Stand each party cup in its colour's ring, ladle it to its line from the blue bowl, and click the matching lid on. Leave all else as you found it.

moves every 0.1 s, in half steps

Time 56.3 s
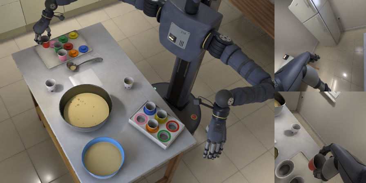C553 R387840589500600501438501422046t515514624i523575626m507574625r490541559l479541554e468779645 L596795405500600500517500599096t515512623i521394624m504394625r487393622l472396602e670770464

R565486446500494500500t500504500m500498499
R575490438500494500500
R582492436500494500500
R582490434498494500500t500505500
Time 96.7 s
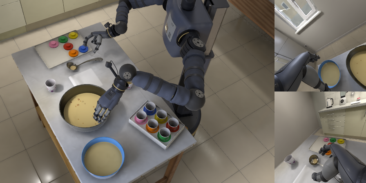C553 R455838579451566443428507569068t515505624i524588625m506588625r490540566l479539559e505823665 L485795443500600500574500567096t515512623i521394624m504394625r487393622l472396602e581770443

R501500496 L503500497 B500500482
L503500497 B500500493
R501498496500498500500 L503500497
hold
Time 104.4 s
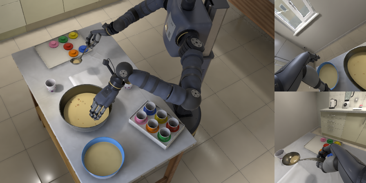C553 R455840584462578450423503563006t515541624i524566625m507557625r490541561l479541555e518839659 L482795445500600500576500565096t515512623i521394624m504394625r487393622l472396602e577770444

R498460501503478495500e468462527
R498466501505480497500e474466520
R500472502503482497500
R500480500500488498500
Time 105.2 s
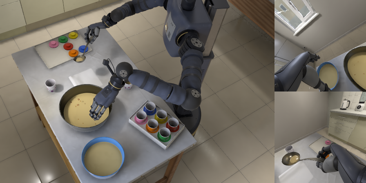C553 R455831584474581447413504548006t515541624i524566625m507557625r490541561l479541555e512831664 L482795445500600500576500565096t515512623i521394624m504394625r487393622l472396602e577770444

hold
hold
hold
B500500505
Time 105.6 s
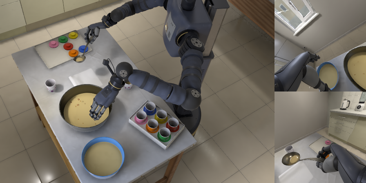C553 R455831584474581447413504548006t515541624i524566625m507557625r490541561l479541555e512831664 L482795445500600500576500565096t515512623i521394624m504394625r487393622l472396602e577770444

B500500514
B500500526
L503500497 B500500537
R501500496 B500500546
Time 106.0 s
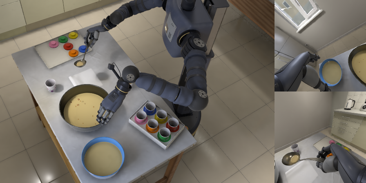C553 R456831574478581446409504542006t515541624i524566625m507557625r490541561l479541555e507831657 L492795437500600500571500571096t515512623i521394624m504394625r487393622l472396602e587770443

L505500497 B500500553
B500500560
R502498500 B500500566
R502498499 B500500571
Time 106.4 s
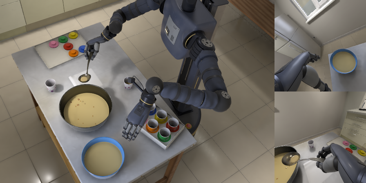C553 R460832548488581443403504525006t515541624i524566625m507557625r490541561l479541555e495832640 L521795421500600500557500582096t515512623i521394624m504394625r487393622l472396602e613770444

B500500575
L502500500 B500500577
B500500578
L502498500 B500500577
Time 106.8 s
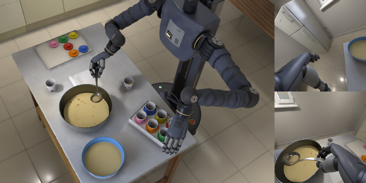C553 R472832517502581442400504501006t515541624i524566625m507557625r490541561l479541555e485832614 L562795408500600500536500593096t515512623i521394624m504394625r487393622l472396602e646770452

B500500575
B500500572
B500500567
L498500501 B500500560
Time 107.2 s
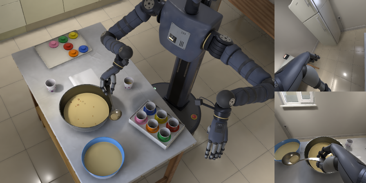C553 R490832491515581444402504479006t515541624i524566625m507557625r490541561l479541555e481832588 L602795404500600500514500599096t515512623i521394624m504394625r487393622l472396602e674770466

B500500553
B500500545
R498498501 L498498501 B500500535
B500500525
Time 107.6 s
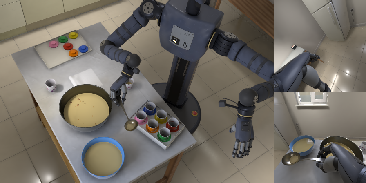C553 R505831477523581446406504465006t515541624i524566625m507557625r490541561l479541555e481831572 L627795407500600500500500600096t515512623i521394624m504394625r487393622l472396602e690770478

R497500503 B500500515
R497500503 L496500501 B500500506
hold
L498500500
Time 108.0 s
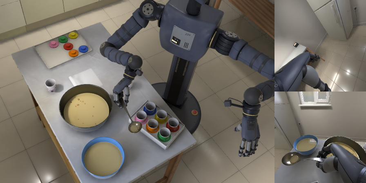C553 R507831475525581447407504463006t515541624i524566625m507557625r490541561l479541555e481831569 L632795408500600500497500600096t515512623i521394624m504394625r487393622l472396602e692770481

hold
hold
hold
hold
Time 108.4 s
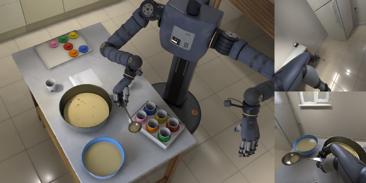C553 R507831475525581447407504463006t515541624i524566625m507557625r490541561l479541555e481831569 L632795408500600500497500600096t515512623i521394624m504394625r487393622l472396602e692770480

hold
hold
hold
hold
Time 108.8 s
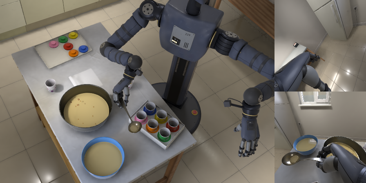C553 R507831475525581447407504463006t515541624i524566625m507557625r490541561l479541555e481831569 L632795408500600500497500600096t515512623i521394624m504394625r487393622l472396602e692770480

hold
hold
hold
hold
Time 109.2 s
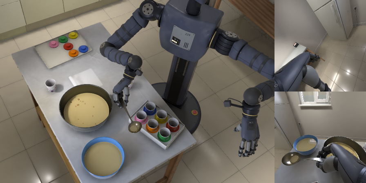C553 R507831475525581447407504463006t515541624i524566625m507557625r490541561l479541555e481831569 L632795408500600500497500600096t515512623i521394624m504394625r487393622l472396602e692770480

hold
hold
hold
hold
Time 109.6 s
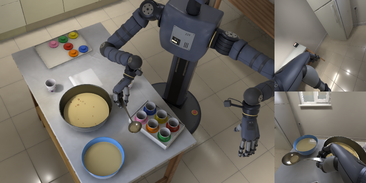C553 R507831475525581447407504463006t515541624i524566625m507557625r490541561l479541555e481831569 L632795408500600500497500600096t515512623i521394624m504394625r487393622l472396602e692770480

R493498494500498502500
R485498486501496504500
R471496474503492511500
R458494461504488516500
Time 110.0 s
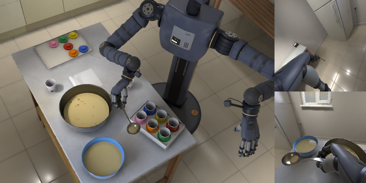C553 R504831471523583449409500460006t515541624i524566625m507557625r490541561l479541555e480830568 L632795408500600500497500600096t515512623i521394624m504394625r487393622l472396602e692770480

R447492448507484520500
R439492437508480525500
R436490433508478525500e483456471
R436488433508478525500e487454468
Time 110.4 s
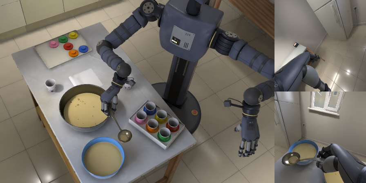C553 R490830459515589458416488446006t515541624i524566625m507557625r490541561l479541555e476821562 L632795408500600500497500600096t515512623i521394624m504394625r487393622l472396602e692770480

R439488431506480526500e495458464
R443490430506480526500e500458459
R445490431508480527500
R449490432508480527500
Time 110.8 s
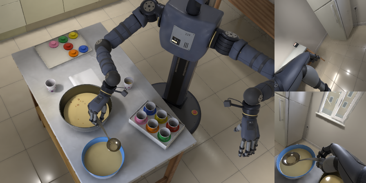C553 R476828444503594466430478433006t515541624i524566625m507557625r490541561l479541555e476812553 L632795408500600500497500600096t515512623i521394624m504394625r487393622l472396602e692770480

R462492437508482525500
R474494446513486524500
R493496455516490525500
R509498463518494525500
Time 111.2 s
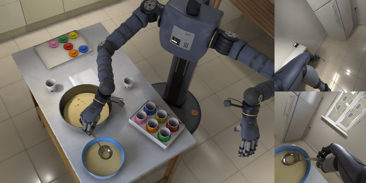C553 R469827432489596476442474423006t515541624i524566625m507557625r490541561l479541555e481803542 L631795408500600500497500600096t515512623i521394624m504394625r487393622l472396602e692770480

R520502470520498526500
R522502477519500523500
R516502485513500516500
R508500494506500508500
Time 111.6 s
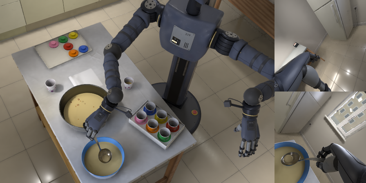C553 R472828427473596489447476418005t515541624i524565625m507557625r490541561l479541555e490798532 L632796408500600500497500600096t515512623i521394624m504394625r487393622l472396602e692770480

hold
hold
hold
hold
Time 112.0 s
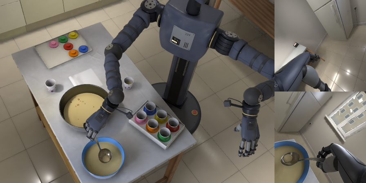C553 R473828427472596490448476418005t515541624i524565625m507557625r490541561l479541555e491798532 L631795408500600500497500600096t515512623i521394624m504394625r487393622l472396602e692770480

hold
hold
hold
hold
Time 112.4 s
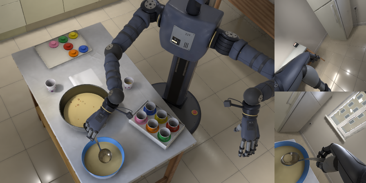C553 R473828427472596490448476418005t515541624i524565625m507557625r490541561l479541555e490798532 L632795408500600500497500600096t515512623i521394624m504394625r487393622l472396602e692770480

hold
hold
hold
R498508500500498500500
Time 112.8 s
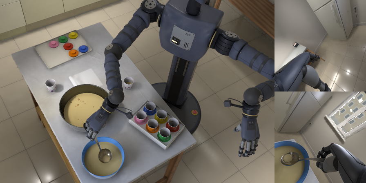C553 R473828427472596490448476418005t515541624i524565625m507557625r490541561l479541555e490798532 L632795408500600500497500600096t515512623i521394624m504394625r487393622l472396602e692770480

R497516497500494500500
R494528499499494498500
R492536498497494495500
R491538502495496495500
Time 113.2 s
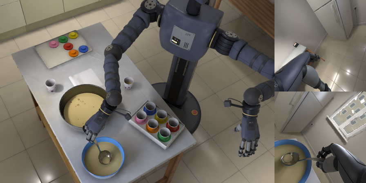C553 R472834426474596488451477416005t515541624i524566625m507557625r490541561l479541555e490801533 L632795408500600500497500600096t515512623i521394624m504394625r487393622l472396602e692770480

R493534504494498492500
R495536505494500492500
R494534507494500492500e490518514
R489530510491500487500e482516522
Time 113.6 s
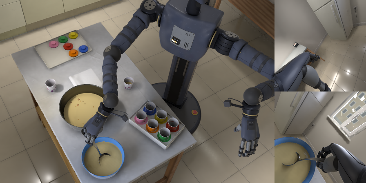C553 R470842427480597484450475417005t515542624i524566625m507557625r490541561l479541555e488805536 L632795408500600500497500600096t515512623i521394624m504394625r487393622l472396602e692770480

R484524513488500483500
R482522514484500480500
R482518514483500479500
R485508511486500482500
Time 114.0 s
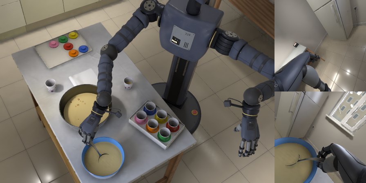C553 R467847430493596473446474420005t515542624i524566625m507557625r490541561l479541555e484810543 L631795408500600500497500600096t515512623i521394624m504394625r487393622l472396602e692770481

R490496508489500487500
R495488505492500490500
R497484505
R500480502499500498500
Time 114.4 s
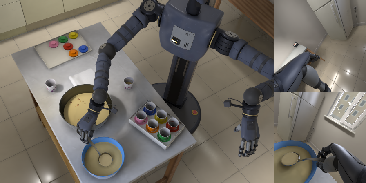C553 R466845431500595467444473421005t515541624i524566625m507557625r490541561l479541555e482812547 L632795408500600500497500600096t515512623i521394624m504394625r487393622l472396602e692770481

R500480500
R500480500
R498482501
R498482501499500498500
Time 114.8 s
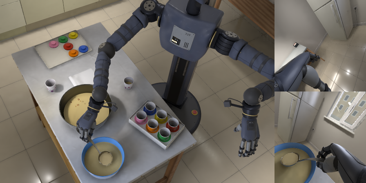C553 R466841431501594467444473422005t515541624i524565625m507558625r490541561l479541555e481810546 L632795408500600500497500600096t515512623i521394624m504394625r487393622l472396602e692770481

R497484503495500495500
R492486506490500489500
R489488510487500484500
R490488508486500482500
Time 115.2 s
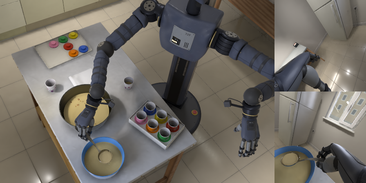C553 R465838432507592461442472423005t515541624i524565625m507558625r490541561l479541555e479811549 L632795408500600500497500600096t515512623i521394624m504394625r487393622l472396602e692770481

R490492508488500483500
R495492505491500487500
R499496504494500492500
R500498502
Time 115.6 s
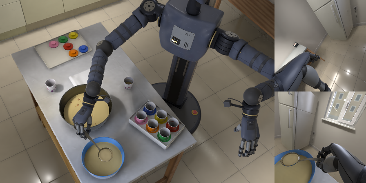C553 R464837433516588455440472425005t515541624i524565625m507558625r490541561l479541555e478813552 L632795408500600500497500600096t515512623i521394624m504394625r487393622l472396602e692770481

hold
hold
hold
hold
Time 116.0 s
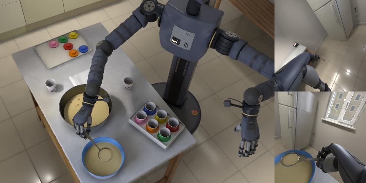C553 R463837433516588455439472425005t515541624i524565625m507558625r490541561l479541555e478813552 L632795408500600500497500600096t515512623i521394624m504394625r487393622l472396602e692770481

hold
hold
hold
hold
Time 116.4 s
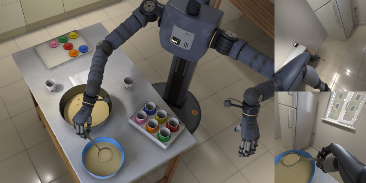C553 R463837433516588455439472425005t515541624i524565625m507558625r490541561l479541555e478813552 L632795408500600500497500600096t515512623i521394624m504394625r487393622l472396602e692770481

hold
hold
hold
hold
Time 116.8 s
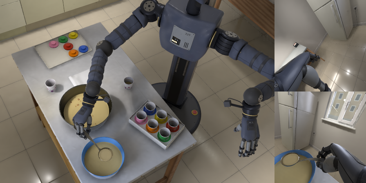C553 R464837433516588455439472425005t515541624i524565625m507558625r490541561l479541555e478813552 L632795408500600500497500600096t515512623i521394624m504394625r487393622l472396602e692770481

hold
R503498503498500501500
R509496506497500503500
R516494512497500503500
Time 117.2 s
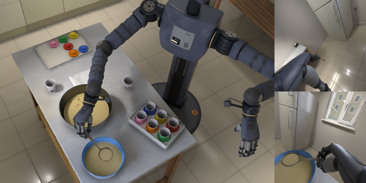C553 R464836433515587454440471426005t515541624i524565625m507558625r490541561l479541555e477814553 L632795408500600500497500600096t515512623i521394624m504394625r487393622l472396602e692770481

R524494518499498504500
R533494525e488508522
R542494529500496500500
R552496532500490498500
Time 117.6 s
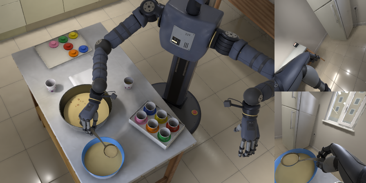C553 R472835438513588454442469425005t515541624i524565625m507558625r490541561l479541555e475816558 L632795408500600500497500600096t515512623i521394624m504394625r487393622l472396602e692770480

R557498535502484499500
R563498536503480497500
R566502539503478497500
R570502540501478496500
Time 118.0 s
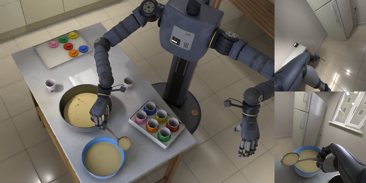C553 R486835446521588458453471417005t515541624i524565625m507558625r490541561l479541555e473818564 L632795408500600500497500600096t515512623i521394624m504394625r487393622l472396602e692770480

R574504541500480498500e492506525
R576502542500480498500
R576504542500480498500
R578506542500482498500
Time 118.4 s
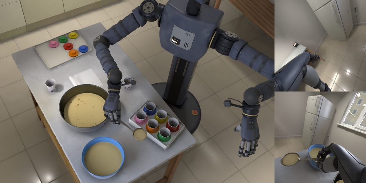C553 R503836455528588462466472410005t515541624i524565625m507558625r490541561l479541555e472820569 L632795408500600500497500600096t515512623i521394624m504394625r487393622l472396602e692770480

R578508542500482498500
R576508542500482498500
R574508541503482497500
R571506538503484497500
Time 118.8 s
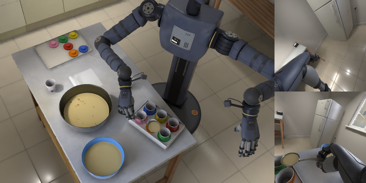C553 R521838464533588467477473406005t515541624i524565625m507558625r490541561l479541555e474824572 L632795408500600500497500600096t515512623i521394624m504394625r487393622l472396602e692770480

R567508535501486496500e503508503
R559506529501486496500e504506501
R546502524500488498500e506506500
R536500519498492501500
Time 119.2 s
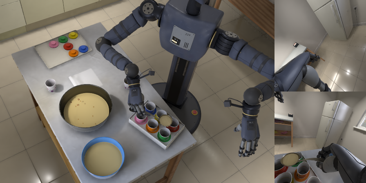C553 R534839471538588471487474404005t515541624i524565625m507558625r490541561l479541555e475826573 L632795408500600500497500600096t515512623i521394624m504394625r487393622l472396602e692770480

R527496515497494503500
R516496510
hold
R500500500
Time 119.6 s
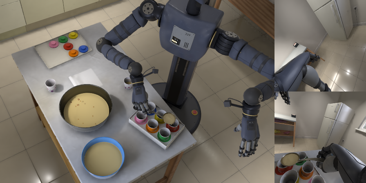C553 R538839473537588471490473404005t515541624i524565625m507558625r490541561l479541555e476827572 L632795408500600500497500600096t515512623i521394624m504394625r487393622l472396602e692770480

hold
hold
hold
hold
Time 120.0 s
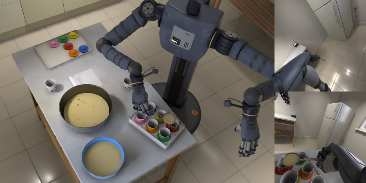C553 R538839473537588471490473404005t515541624i524565625m507558625r490541561l479541555e476827572 L632795408500600500497500600096t515512623i521394624m504394625r487393622l472396602e692770480

hold
hold
hold
R504494501499500506500
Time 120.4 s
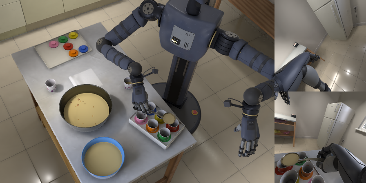C553 R538839473537588471490473404005t515541624i524565625m507558625r490541561l479541555e476827572 L632795408500600500497500600096t515512623i521394624m504394625r487393622l472396602e692770480

R510488500501500513500
R516482502501500519500
R518478500500500523500
R516480500501500521500
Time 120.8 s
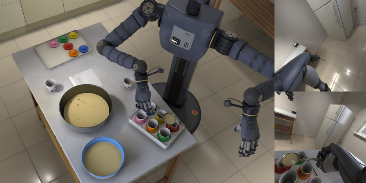C553 R540836473524593471493472404005t515541624i524565625m507558625r490541561l479541555e477825566 L632795408500600500497500600096t515512623i521394624m504394625r487393622l472396602e692770480

R515484500502498517500
R512484501503498513500
R512484501503500513500
R513484499500500515500
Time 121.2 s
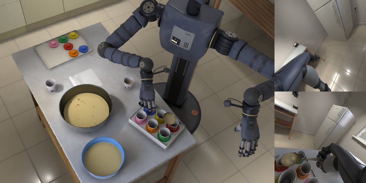C553 R542833473514595473497473404005t515541624i524565625m507558625r490541561l479541555e479822558 L632795408500600500497500600096t515512623i521394624m504394625r487393622l472396602e692770480

R515484500500500515500
R515486500500500515500
R515486500500500515500
R515486500501500513500
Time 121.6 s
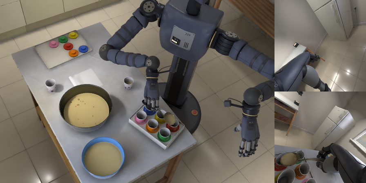C553 R545830472503596474500474404005t515541624i524565625m507558625r490541561l479541555e482819551 L632795408500600500497500600096t515512623i521394624m504394625r487393622l472396602e692770480

R515486500500500515500
R516486500502500517500
R519486499502500517500
R521486497502500517500
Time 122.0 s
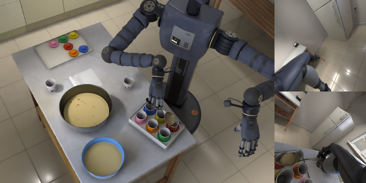C553 R549827472490596475504475403005t515541624i524565625m507558625r490541561l479541555e486815544 L632795408500600500497500600096t515512623i521394624m504394625r487393622l472396602e692770480

R523486500501500519500
R525486500501500519500
R525486498501500519500
R527486499501500521500e532468461
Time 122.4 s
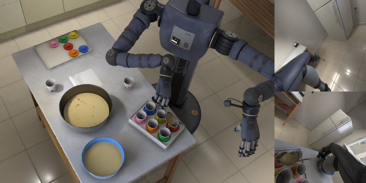C553 R553824471476594477507478403005t515541624i524565625m507558625r490541561l479541555e493810535 L632795408500600500497500600096t515512623i521394624m504394625r487393622l472396602e692770480

R529488499501500521500
R532486498502500523500
R533488498502500523500
R529490499501500521500e539468468
